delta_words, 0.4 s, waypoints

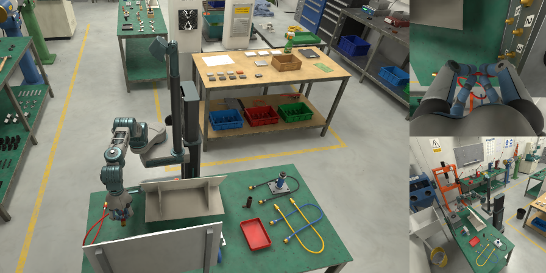R -333 1090 699, 1 100 -5, -49 -4 -87, 14, tips 0 -16 156, 17 0 157, 0 17 157, -15 0 156. Base. Camera 1271, 2 66 75, 100 -4 0

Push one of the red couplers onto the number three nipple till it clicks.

R right 5 down 21 near 11 tipnear 1 cw 4 close 14t500507496i486500493m500487493r511500494 B500500500
